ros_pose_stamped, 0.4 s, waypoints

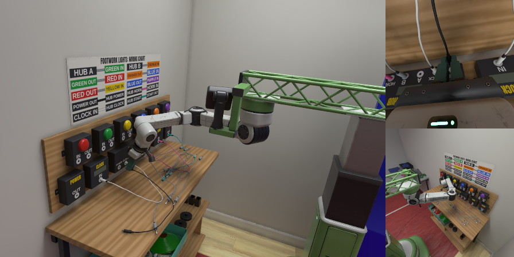R 884 121 116, 41 0 -91, -1 100 0, 11. Base. Camera 210 1095 753, 32 -89 -33, -92 -37 9
pose: {position: {x: 0.8842, y: 0.1211, z: 0.1164}, orientation: {x: -0.004, y: 0.977, z: 0.001, w: 0.211}}
gripper: {position: 0.0110}
base: {forward: 0.0000, left: 0.0000, turn_left: 0.000}

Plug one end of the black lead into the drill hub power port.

pose: {position: {x: 0.9087, y: 0.1212, z: 0.1092}, orientation: {x: -0.004, y: 0.976, z: 0.002, w: 0.219}}
gripper: {position: 0.0001}
base: {forward: 0.0000, left: -0.0002, turn_left: 0.000}
